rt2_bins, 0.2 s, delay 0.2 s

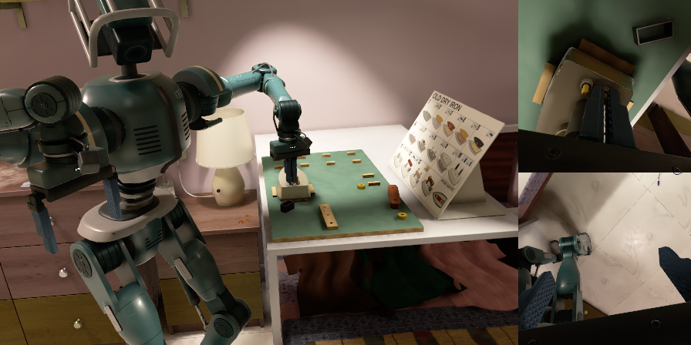R 307 -370 275, 0 0 -100, 0 -100 0, 110. L 276 335 83, 0 0 -100, -63 -78 0, 4. Base. Camera 901 -714 603, -54 76 -38, 83 56 -6

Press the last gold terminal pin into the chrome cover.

0 128 128 128 128 128 128 0 128 128 128 128 128 128 211 128 128 128
